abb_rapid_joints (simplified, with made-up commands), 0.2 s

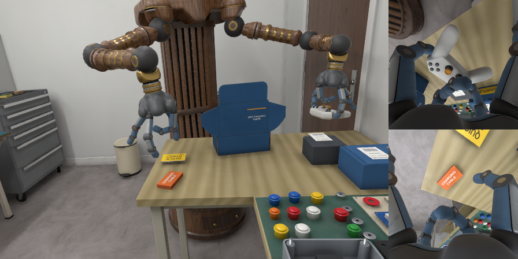R joints 63 76 -90 85 79 -81 -23, 742 -464 144, 10 10 -99, 70 70 14, 102, tips 0 -148 155, 75 0 179, 0 -26 113, -74 0 179. L joints 50 74 -91 86 82 -84 -66, 743 286 134, -3 -15 -99, 21 97 -16, 104, tips 0 149 154, 72 1 180, 0 25 113, -72 0 180. Torso joints 383. Base. Camera 1510 -675 440, -88 36 -31, 40 91 -8
T_ROB_R: MoveAbsJ [63.4,75.5,-90.3,85.4,78.5,-80.8,-22.7], v10, fine, tool0;
T_ROB_R: g_MoveTo 102.1;
T_ROB_R: Set_thumb [0.0,-147.8,155.0];
T_ROB_R: Set_index [74.7,-0.1,179.0];
T_ROB_R: Set_middle [0.3,-26.1,113.3];
T_ROB_R: Set_ring [-74.5,0.0,178.8];
T_ROB_L: MoveAbsJ [49.7,74.5,-90.7,85.9,82.5,-84.1,-66.3], v10, fine, tool0;
T_ROB_L: g_MoveTo 103.9;
T_ROB_L: Set_thumb [0.0,149.0,154.1];
T_ROB_L: Set_index [72.2,0.9,180.1];
T_ROB_L: Set_middle [-0.3,25.5,113.1];
T_ROB_L: Set_ring [-72.4,0.1,180.1];
Set_torso [382.6];
Set_base [0.0,0.0,0.0];

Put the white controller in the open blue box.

T_ROB_R: g_MoveTo 101.7;
T_ROB_R: Set_thumb [0.0,-148.7,154.1];
T_ROB_R: Set_index [75.0,-0.1,179.0];
T_ROB_R: Set_middle [0.4,-26.1,113.1];
T_ROB_R: Set_ring [-74.8,0.0,178.8];
T_ROB_L: MoveAbsJ [50.0,74.5,-89.7,88.4,82.1,-84.7,-56.7], v100, fine, tool0;
T_ROB_L: g_MoveTo 103.8;
T_ROB_L: Set_thumb [0.0,148.4,154.1];
T_ROB_L: Set_index [56.6,0.7,179.0];
T_ROB_L: Set_middle [-0.3,25.4,113.2];
T_ROB_L: Set_ring [-57.4,0.1,179.1];
Set_base [0.2,0.0,0.0];
